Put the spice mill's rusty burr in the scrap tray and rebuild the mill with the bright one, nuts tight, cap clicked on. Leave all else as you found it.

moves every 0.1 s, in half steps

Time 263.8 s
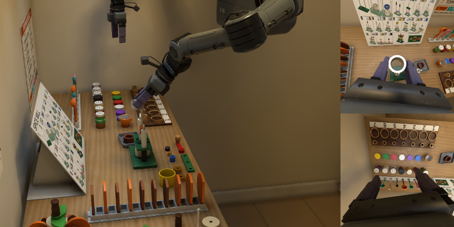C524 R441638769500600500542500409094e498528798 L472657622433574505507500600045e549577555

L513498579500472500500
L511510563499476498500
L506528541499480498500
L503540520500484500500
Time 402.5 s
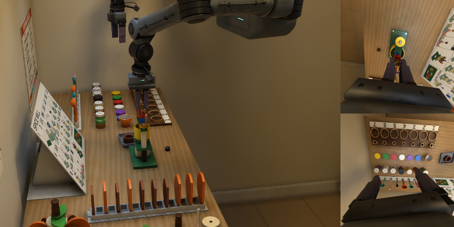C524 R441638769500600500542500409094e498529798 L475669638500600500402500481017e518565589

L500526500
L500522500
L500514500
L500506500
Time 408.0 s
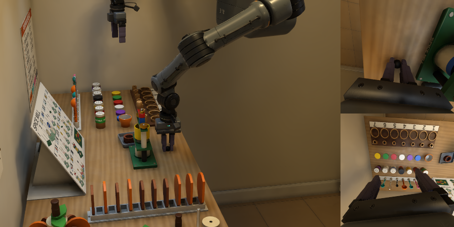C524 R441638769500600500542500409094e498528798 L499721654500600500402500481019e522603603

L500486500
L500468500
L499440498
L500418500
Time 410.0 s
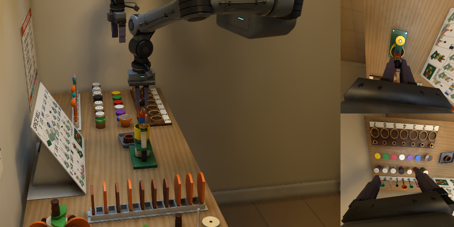C524 R441638770500600500542500409094e498529798 L475666638500600500402500481019e519564589

L500508500
hold
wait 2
L500504500
L500510497
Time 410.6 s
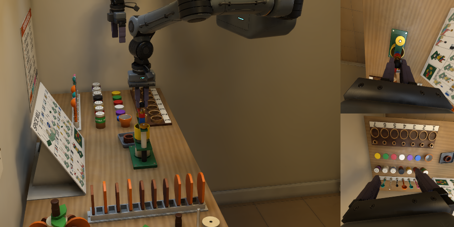C524 R441638769500600500542500409094e498529798 L475667638500600500402500481019e519565589

L500512497
L500510500
L500508500
L500506500
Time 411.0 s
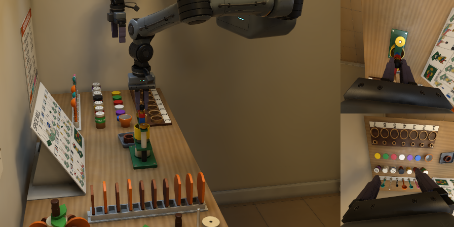C524 R441638770500600500542500409094e498529798 L475669638500600500402500481019e518566589

hold
hold
hold
L500506500
L500512500
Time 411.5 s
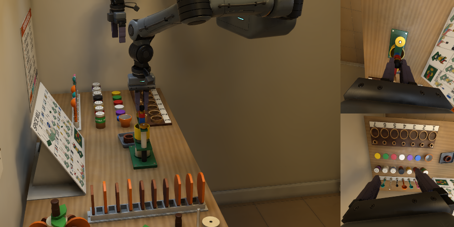C524 R441638770500600500542500409094e498529798 L475670638500600500402500481019e518567589

L502514499
L502516499
L502522499
L502526499
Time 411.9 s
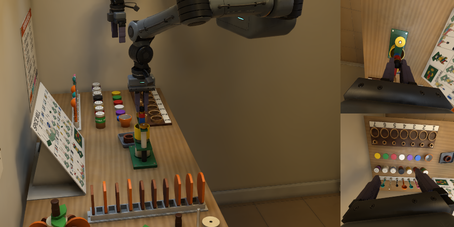C524 R441638769500600500542500409094e498529798 L475671638500600500402500481019e518567589

L502526499
L502524499
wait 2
L502518499
L502514499
L502510499
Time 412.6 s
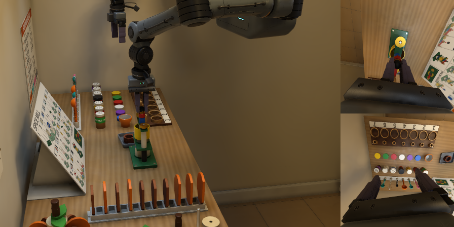C524 R441638769500600500542500409094e498529798 L475672638500600500402500481019e518568590

L502508499
hold
hold
L502502499
L502498499
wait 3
L502498499500500500515
hold
hold
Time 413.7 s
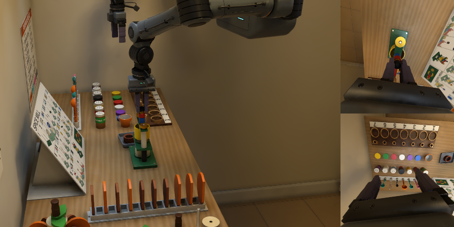C524 R441638770500600500542500409094e498529798 L475672638500600500402500481019e518568589

hold
hold
hold
L498492501
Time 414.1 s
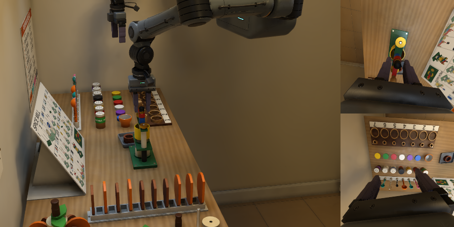C524 R441638769500600500542500409094e498529798 L475671638500600500402500481034e519568589

L500480500
L504462499
L511442501e507460489
L528436506e510454487
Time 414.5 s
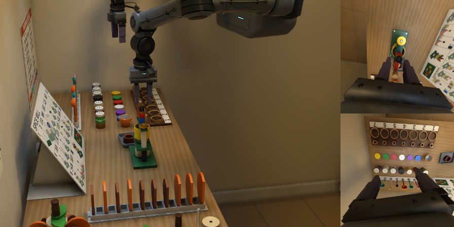C524 R441638770500600500542500409094e498528798 L477661638499600500402499481034e520562587

L551442511
L565454512
L561462511e516460485
L543474510e510458497
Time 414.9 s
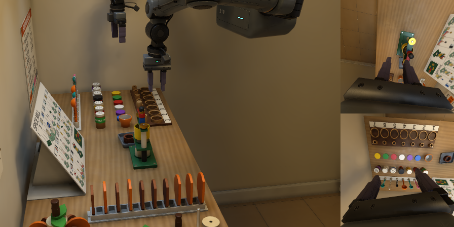C524 R441638769500600500542500409094e498529798 L489652641499600500402499481034e523553582

L525486506e506476498
L512494503
hold
hold
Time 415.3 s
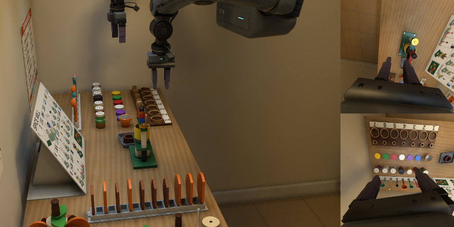C524 R441638770500600500542500409094e498529798 L493650641500600500402500481034e524550582

hold
hold
hold
hold
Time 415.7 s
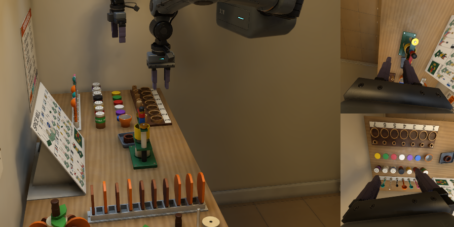C524 R441638770500600500542500409094e498529798 L492650641500600500402500481034e524550582

hold
hold
hold
hold
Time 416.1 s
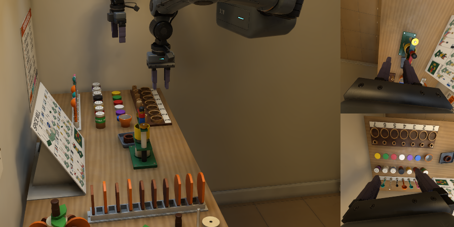C524 R441638770500600500542500409094e498529798 L492650641500600500402500481034e524550582

done
